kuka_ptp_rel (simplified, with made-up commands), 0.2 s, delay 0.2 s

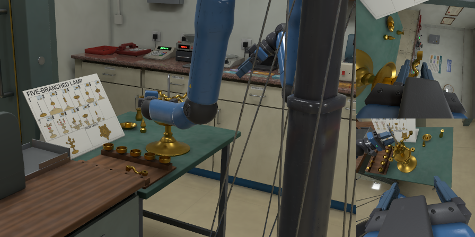R joints 45 -9 139 48 -110 -54, 384 -301 323, 58 40 -71, 56 -83 0, 94. L joints -14 3 79 93 -25 -11, 608 -16 211, 77 -63 -10, 2 -13 99, 32. Torso joints 729. Base. Camera -761 1186 673, 68 -68 -28, -70 -71 2

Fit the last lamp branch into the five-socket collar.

L: PTP_REL {A1 1.36, A2 -2.85, A3 3.85, A4 -3.11, A5 -1.29, A6 3.04}
